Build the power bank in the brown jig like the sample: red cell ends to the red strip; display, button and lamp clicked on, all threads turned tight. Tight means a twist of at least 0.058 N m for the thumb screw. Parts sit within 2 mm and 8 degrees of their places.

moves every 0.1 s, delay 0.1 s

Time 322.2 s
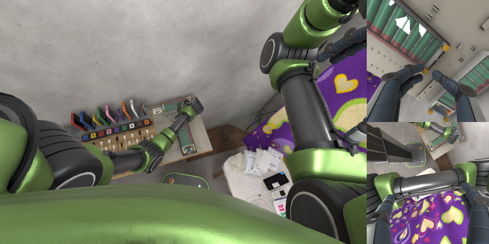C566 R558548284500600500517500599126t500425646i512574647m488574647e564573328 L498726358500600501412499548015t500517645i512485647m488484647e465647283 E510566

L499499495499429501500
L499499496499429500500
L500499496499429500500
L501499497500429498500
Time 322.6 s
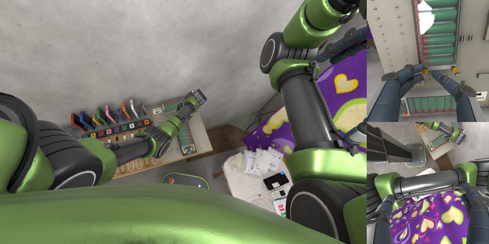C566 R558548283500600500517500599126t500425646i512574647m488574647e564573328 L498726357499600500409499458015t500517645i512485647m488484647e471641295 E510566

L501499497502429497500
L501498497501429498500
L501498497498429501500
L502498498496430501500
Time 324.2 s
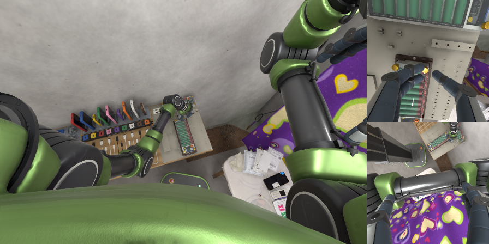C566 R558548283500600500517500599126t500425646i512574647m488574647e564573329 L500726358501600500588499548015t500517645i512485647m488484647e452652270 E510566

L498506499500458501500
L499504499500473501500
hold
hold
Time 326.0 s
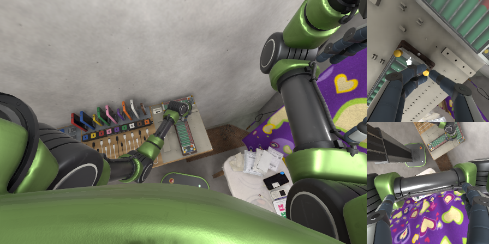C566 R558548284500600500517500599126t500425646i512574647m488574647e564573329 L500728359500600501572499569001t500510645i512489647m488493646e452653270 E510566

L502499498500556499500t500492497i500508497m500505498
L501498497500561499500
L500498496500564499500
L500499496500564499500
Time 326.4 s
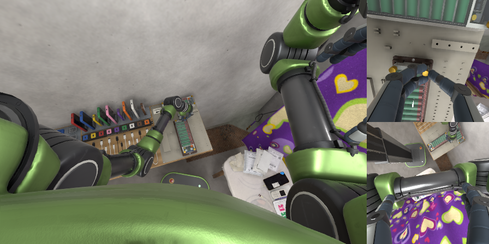C566 R558548284500600500517500599126t500425646i512574647m488574647e564573328 L501728358501600500599499511000t500509645i512490647m488495646e454651278 E510566

L499499496499564499500
L499499496499564500500
L498498496499565500500
L498498496499565500500
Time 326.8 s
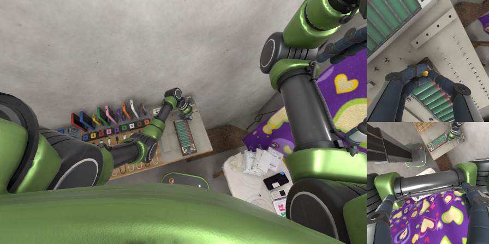C566 R558548283500600500517500599126t500425646i512574647m488574647e564573328 L500728357501600500580499440000t500508645i512489647m488495646e458646291 E510566

L497499496499564500500
L497499497499564500500
L497499497500564500500
L497499498500564500500
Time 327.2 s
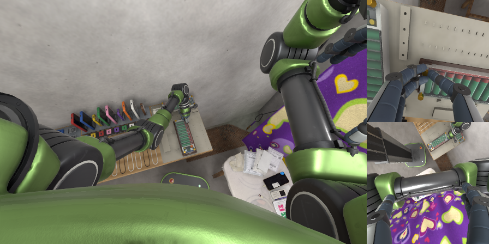C566 R558548283500600500517500599126t500425646i512574647m488574647e564573328 L499728356501600499517499401000t500508645i512489647m488495646e465639300 E510566

L497499498500564501500
L497499499500564501500
L497499500500564501500
L497499500500564501500
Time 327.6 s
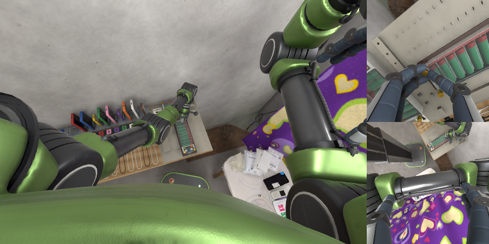C566 R558548283500600500517500599126t500425646i512574647m488574647e564573328 L498728356500600499445499416000t500508645i512489647m488495646e471637301 E510566

L498499500500564501500
L498499500500562501500i500511496
L498498500500551501500
L499498499501538500500
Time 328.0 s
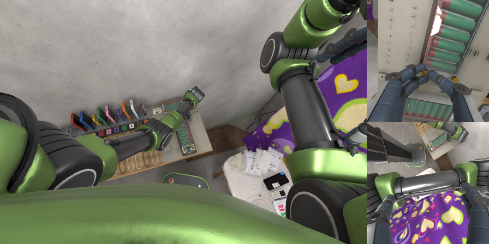C566 R558548283500600500517500599126t500425646i512574647m488574647e564573328 L498728357499600499403499474000t500508645i512486648m488496645e471641293 E510566

L499499499500500500500
hold
hold
hold
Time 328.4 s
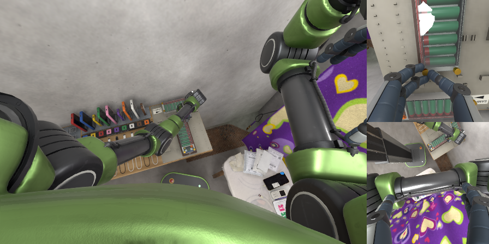C566 R558548283500600500517500599126t500425646i512574647m488574647e564573328 L498728357499600498402498481000t500508645i512485649m488496645e471641294 E510566

hold
Li500513495m500503499
Lt500497498i500506498m500501499
Lt500501500i500499500m500499500
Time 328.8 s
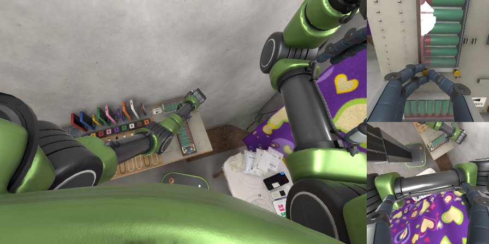C566 R558548283500600500517500599126t500425646i512574647m488574647e564573328 L498728357499600498402498480000t500508645i512485649m488496645e471641294 E510566

Lt500502500i500498500m500498500
Lt500503500i500497500m500497500
Lt500504500i500496500m500496500
Lt500508500i500494499m500489500
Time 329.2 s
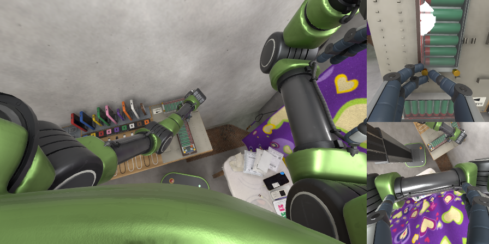C566 R558548283500600500517500599126t500425646i512574647m488574647e564573328 L497728357498600498402498481006t500511645i512482649m488494645e471641294 E510566

Li500498498m500486501
Lt500505501m500486502
Li500501499m500488502
Li500501500m500497501
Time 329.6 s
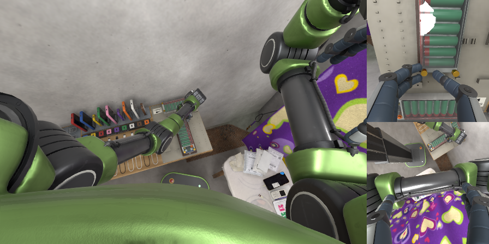C566 R558548283500600500517500599126t500425646i512574647m488574647e564573328 L498728357498600498402498481021t500518646i512481647m488479646e471641294 E510566

Lt500501500i500501500m500502500
Lm500504500
hold
hold
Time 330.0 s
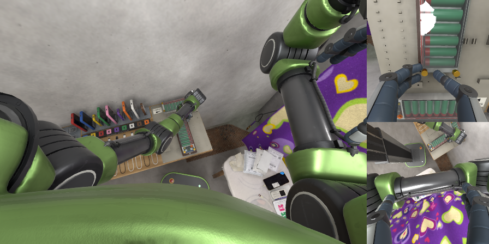C566 R558548283500600500517500599126t500425646i512574647m488574647e564573328 L498728358499600499402498481021t500519646i512481647m488481647e471641294 E510566

hold
L500496498
L500493498
L500490499
L499490499
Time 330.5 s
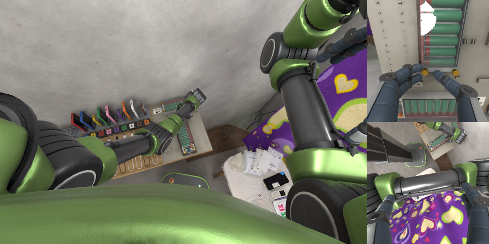C566 R558548283500600500517500599126t500425646i512574647m488574647e564573328 L498726357499600499402499480021t500519646i512481647m488482647e471642293 E510566

L499493499
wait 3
L499499499t500498499i500502499m500501499
L499499499500498500500t500495499i500504499m500504499
L499499498500489500500t500499500i500501500m500501500
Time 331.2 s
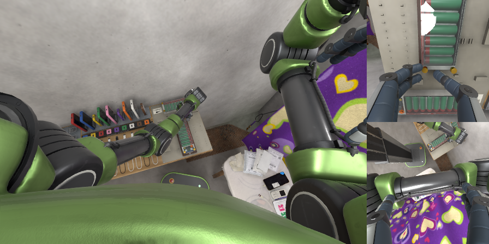C566 R558548283500600500517500599126t500425646i512574647m488574647e564573328 L498725357499600499402499480019t500518645i512482646m488482646e470642293 E510566

L499499498500477501500t500497499i500503499m500502499
L499500497499462501500t500501501i500501501m500501501
L500500497499450501500t500498500i500501500m500501500
L500501495502441497500t500495498i500503499m500503499
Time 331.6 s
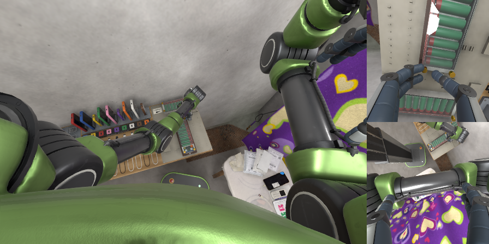C566 R558548283500600500517500599126t500425646i512574647m488574647e564573328 L498725357499600498416498446014t500516645i512485647m488484646e471639298 E510566

L501500495506436495500t500501500i500499500m500500501
L501500495503433498500i500499501m500499501
L502499497496432502500i500499501m500499501
L502499499493432501500
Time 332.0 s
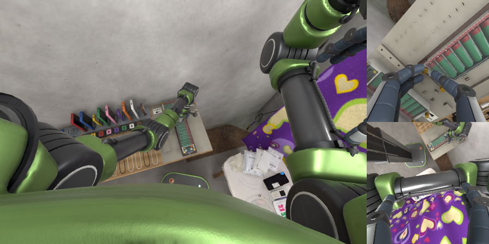C566 R558548283500600500517500599126t500425646i512574647m488574647e564573328 L499726356501600502477502403015t500516645i512484647m488484647e467640299 E510566

L503499499495433500500
L503499499499433500500
L503498499500433500500
L502498500500432500500
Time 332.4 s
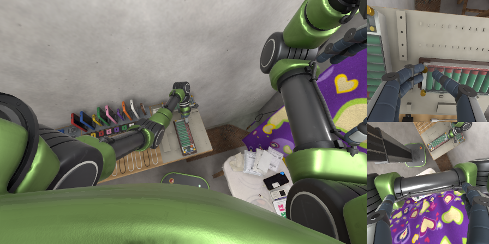C566 R558548283500600500517500599126t500425646i512574647m488574647e564573328 L500726356500600498544498410015t500517645i512485647m488484647e460643294 E510566

L501498500500432499500
L501499501501432499500
L500499502501433499500
L500501502501435500500
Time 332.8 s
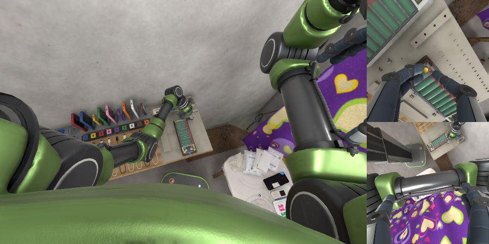C566 R558548283500600500517500599126t500425646i512574647m488574647e564573329 L500725357501600499595499469015t500517645i512485647m488484647e455650282 E510566

L499504502500438500500
L499506501500447501500
L498506500500458501500
L499504499501474501500
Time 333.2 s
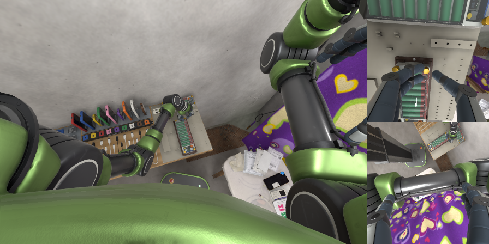C566 R558548283500600500517500599126t500425646i512574647m488574647e564573329 L500727358501600499591500542015t500517645i512485647m488484647e452652272 E510566

hold
hold
hold
hold
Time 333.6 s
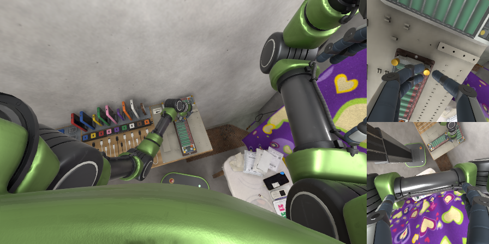C566 R558548284500600500517500599126t500425646i512574647m488574647e564573329 L500728358500600500585500552015t500517645i512485647m488484647e452652271 E510566

L499501499t500497501i500505500m500505500
L499502500t500496501
L500502500t500495500i500506500m500506500
L501500500500501500500t500494500i500506500m500506500
L502500499500505500500t500494500i500506500m500506500
